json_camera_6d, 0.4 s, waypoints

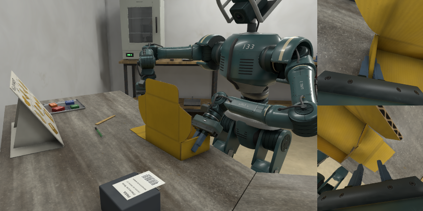R -37 14 1167, 6 96 28, -100 4 6, 39. L 124 154 953, -55 81 -19, -60 -23 76, 9. Base. Camera 466, -1 -96 -30
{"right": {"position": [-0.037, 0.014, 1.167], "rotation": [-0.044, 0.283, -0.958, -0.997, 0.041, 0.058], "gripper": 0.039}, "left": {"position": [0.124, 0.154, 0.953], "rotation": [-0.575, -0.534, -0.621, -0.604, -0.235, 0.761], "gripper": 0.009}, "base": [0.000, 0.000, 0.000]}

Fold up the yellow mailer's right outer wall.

{"right": {"position": [-0.050, 0.019, 1.184], "rotation": [-0.335, 0.276, -0.901, -0.940, -0.037, 0.339], "gripper": 0.060}, "left": {"position": [0.123, 0.158, 0.954], "rotation": [-0.565, -0.547, -0.618, -0.606, -0.233, 0.760], "gripper": 0.000}, "base": [0.000, 0.000, 0.000]}
